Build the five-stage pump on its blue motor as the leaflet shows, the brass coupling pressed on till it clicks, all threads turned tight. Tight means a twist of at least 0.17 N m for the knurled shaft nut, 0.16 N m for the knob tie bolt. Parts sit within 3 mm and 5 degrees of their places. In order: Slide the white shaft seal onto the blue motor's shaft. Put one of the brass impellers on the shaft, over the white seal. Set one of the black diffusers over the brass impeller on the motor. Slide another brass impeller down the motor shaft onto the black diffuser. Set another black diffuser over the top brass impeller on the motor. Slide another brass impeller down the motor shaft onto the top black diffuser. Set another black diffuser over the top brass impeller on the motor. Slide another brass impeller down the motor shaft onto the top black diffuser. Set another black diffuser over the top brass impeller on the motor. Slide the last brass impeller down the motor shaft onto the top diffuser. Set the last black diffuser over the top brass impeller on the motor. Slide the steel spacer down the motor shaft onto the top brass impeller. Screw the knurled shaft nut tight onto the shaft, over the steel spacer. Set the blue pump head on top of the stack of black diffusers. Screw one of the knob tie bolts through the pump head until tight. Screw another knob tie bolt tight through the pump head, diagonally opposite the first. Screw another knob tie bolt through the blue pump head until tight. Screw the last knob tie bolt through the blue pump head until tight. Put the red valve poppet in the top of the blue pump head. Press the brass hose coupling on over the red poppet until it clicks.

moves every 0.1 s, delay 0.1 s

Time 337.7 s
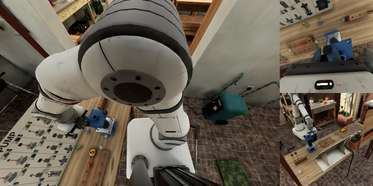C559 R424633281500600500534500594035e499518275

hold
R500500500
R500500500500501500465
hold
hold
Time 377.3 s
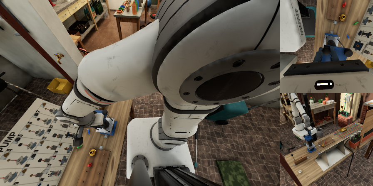C559 R444633279501600500400501509025e515513273

R499501500500553501500
R499501500501553501500
R499501501501554501500
R498501503501554501500
R498501503501550501500
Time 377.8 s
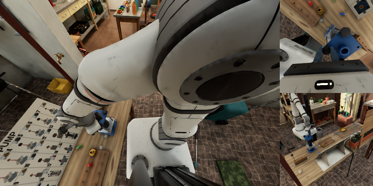C559 R444633279501600499454501589025e515514274

R498501502501531501500
R498501502501511500500
hold
R498501502501501501500
hold
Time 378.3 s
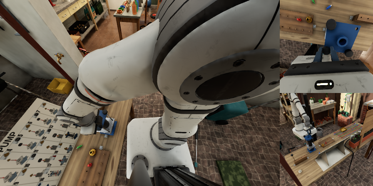C559 R444633279500600499490501600025e515513273

hold
R498501502501499500510
hold
R498501502501500501500
hold
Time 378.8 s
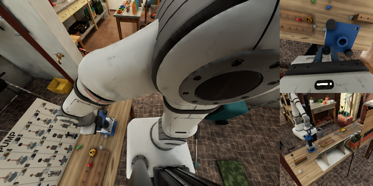C559 R444633279500600499490501600030e514514273

R500500500500496500500
R501500500500477500500
R500500500500456500500
R500499500500446500500
R500499500500445500500
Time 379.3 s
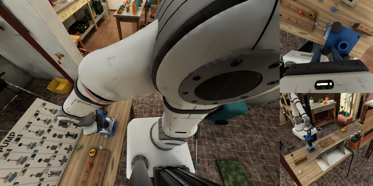C559 R444633279500600500449500586035e515514273

R500500500500445500500
R500500500500445500500
R500500500499444500500
R501500500499444500500
R500500500500445500500
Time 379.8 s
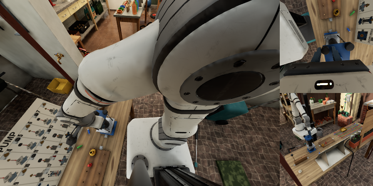C559 R444633279500600500400500498035e515513273

R500499500500445500500
R500499500500445500500
R500500500500445500500
R500500500500444500500
R500500500500444500500
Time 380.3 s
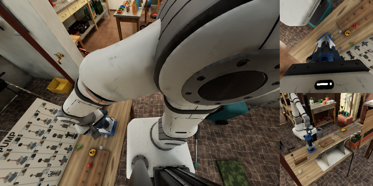C559 R444633279500600500451500413035e515513273

R501500500500445500500
R501500500500445500500
R500500500500445500500
R500499500500445500500
R500499500500444500500
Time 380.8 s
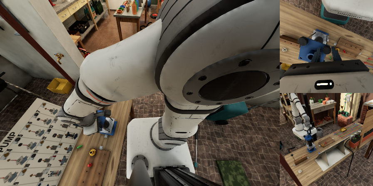C559 R444633279499600500550500414035e515513273

R500500500500444500500
R500500500500445500500
R500500500500445500500
R500500500500445500500
R500500500500445500500
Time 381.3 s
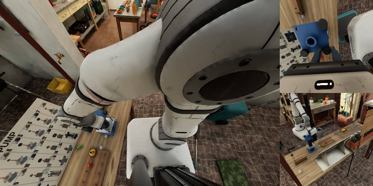C559 R444633279500600500600500500035e515513273

R500499500500444500500
R500499500500444500500
R500500500500445500500
R500500500500449500500
R501500500500468500500
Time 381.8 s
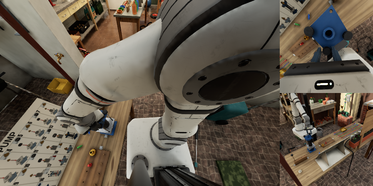C559 R444633279500600500551500586035e515513273

R501500500500488500500
hold
hold
R500500500500501500465
hold
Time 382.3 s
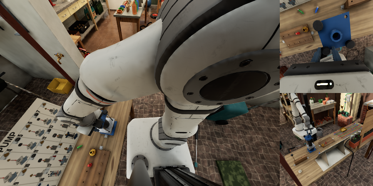C559 R444633279500600500533500594035e515513273

hold
hold
hold
hold
R500499500500503500500
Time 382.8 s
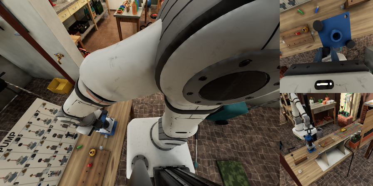C559 R444633279500600500534500594025e515513273

R500499500500523500500
R500499500500544500500
R500499500500554500500
R500499500500555500500
R499499500500555500500
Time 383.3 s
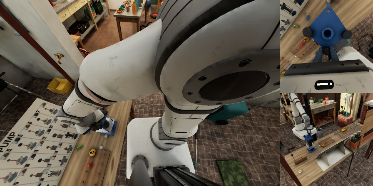C559 R444633279500600500584500555025e515513273

R499499500500556500500
R499499499500556500500
R498499499500555500500
R498499499500555500500
R498499499500556500500
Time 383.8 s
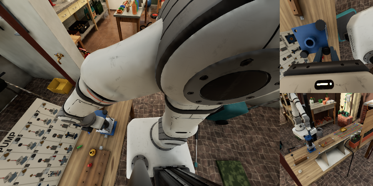C559 R444633279500600500590500455025e515513273

R497499500500556500500
R497499500500555500500
R497499500500555500500
R497499500500555500500
R497499501501556500500
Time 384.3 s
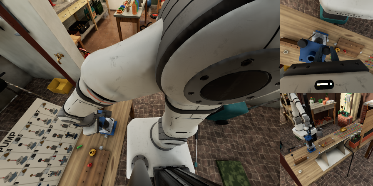C559 R444633279500600500506500400025e515513273

R497499501501556500500
R497499501501555500500
R497499502501555500500
R497500502501555500500
R497500502501555500500
